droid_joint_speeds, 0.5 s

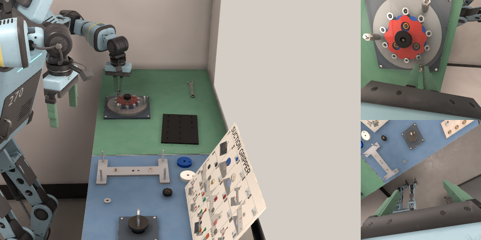R joints -1 136 35 96 132 -91 29, 435 -345 390, 0 0 -100, 0 -100 0, 110. L joints -32 78 42 128 77 -86 -51, 300 457 65, 0 1 -100, -99 -16 0, 12. Torso joints 461. Base. Camera 987 -1413 1047, -18 85 -50, 97 23 4

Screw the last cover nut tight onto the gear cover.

[0.00, 0.00, 0.00, 0.00, 0.00, 0.00, 0.00, 0.00, -0.08, 0.02, 0.07, 0.00, 0.00, 0.03, -2.18, 1.00, 0.000, 0.000, 0.000, 0.000]
